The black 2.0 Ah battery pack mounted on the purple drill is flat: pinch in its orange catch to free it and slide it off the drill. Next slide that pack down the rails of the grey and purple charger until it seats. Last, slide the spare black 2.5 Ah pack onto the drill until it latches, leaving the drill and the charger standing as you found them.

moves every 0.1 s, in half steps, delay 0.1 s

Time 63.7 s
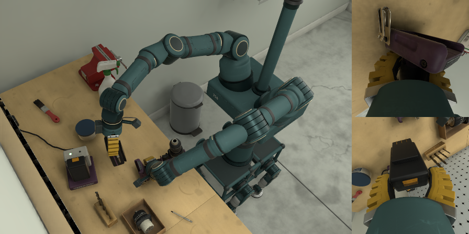C553 R455756409489596474528478407063e506718492 L488800412473579554462439570030e571719408

R539512474496496496500
R523508495 L500514500
R507502499
hold
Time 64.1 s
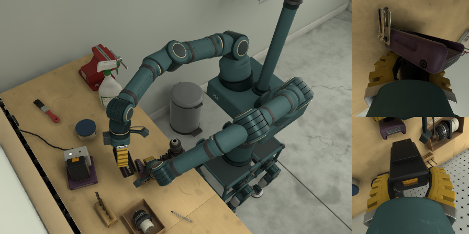C553 R463758402494595470531474409063e507720489 L488800412473579554462439570030e571719408

hold
R494498505501504499500
R491498511503508497500
R495502513
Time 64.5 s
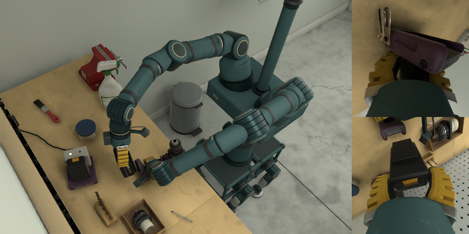C553 R463758402494595471530474408063e507720489 L488800412473579555462439570030e571719408

R504508507e487500518
R507516504e487502518
R506520503
R506514503
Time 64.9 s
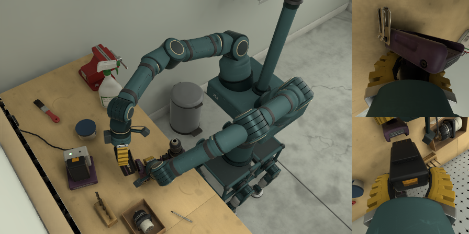C553 R463760404494596472527474407063e505720492 L488800412473579555462439570030e571719408

R510504505
R505500509
R500500511
R500504506504500502500
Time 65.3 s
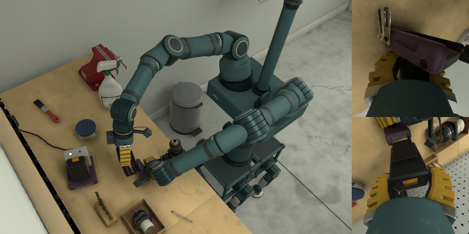C553 R465762405493596471527474407063e504718495 L488800412473579555462439570030e571719408

R504504496508498503500
R504504493508492503500
R503504494504488502500
R503506494506492500500
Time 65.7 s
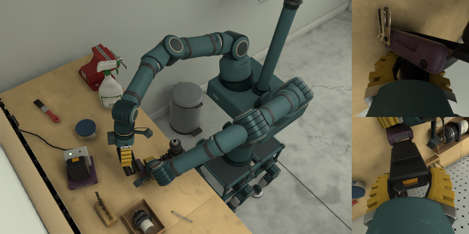C553 R465763405492596474530478407063e505718494 L488800412473579555462439570030e571719408

R502510493508498503500
R502508493
hold
R497498500501500499500
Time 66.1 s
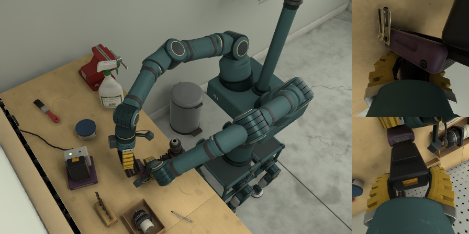C553 R466764403491597478533482407063e506720491 L488800412473579555462439570030e571719408

hold
R499498499
hold
hold
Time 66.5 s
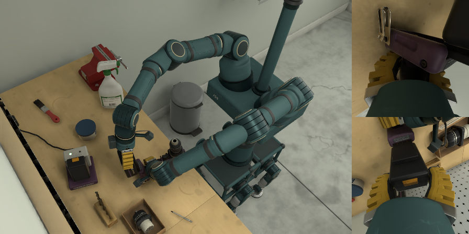C553 R466764403491597478533482407063e506720490 L488800412473579555462439570030e571719408

R500510494506500503500
R503522492510500505500
R507544493510500505500
R504558499
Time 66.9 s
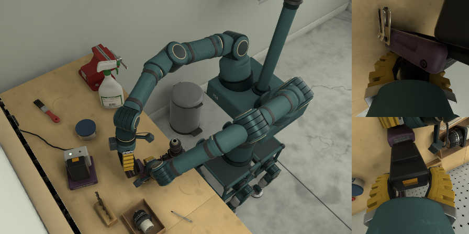C553 R466766403490598482533486407063e508721487 L488800412473579555462439570030e571719408

R506566503
R504558504
R504552502
R503542500
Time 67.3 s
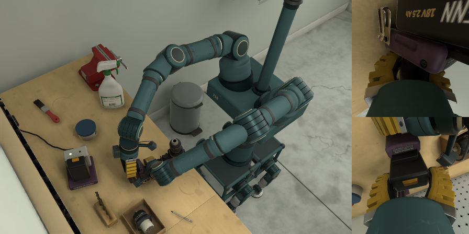C553 R468779403489598483533488406063e506725488 L488800412473579554462439570030e571719408

R501536499
R501538499
R501540499
R501536499500500497490
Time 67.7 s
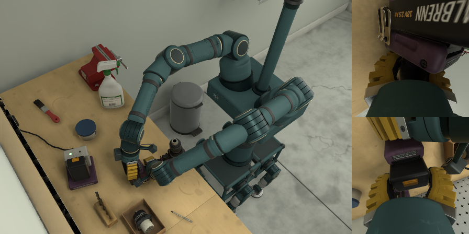C553 R468783403488598483534488407063e505726488 L488800412473579554462439570030e571720408

R501532499500502497490
R501532499501502499490
hold
hold
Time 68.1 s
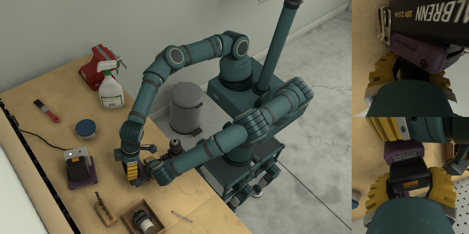C553 R468783403488598483534488407063e505726488 L488800412473579554462439570030e571720408

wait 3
R501538499
R503544497
R503544497501500499500
hold
